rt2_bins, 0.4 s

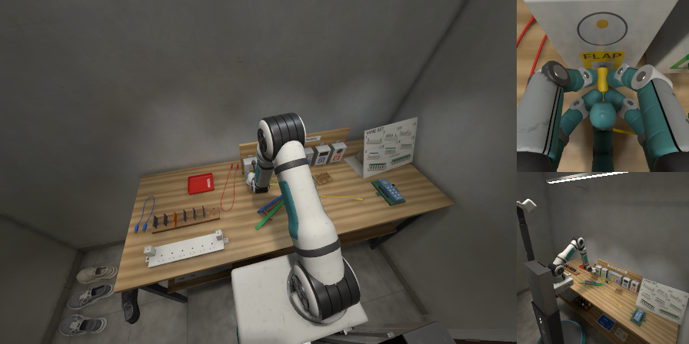R 680 33 57, 75 -3 -66, -56 -57 -61, 19, tips 0 -23 147, 19 -6 147, 5 8 144, 12 -17 94, -9 -1 144. Base. Head -14 49. Camera 17 168 878, 64 -16 -75, -24 -97 0

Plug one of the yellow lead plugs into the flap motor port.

0 135 128 130 128 128 128 247 128 128 128 128 128 128 128 128 128 128 128 128 128 128 128 128 128 128 128 128
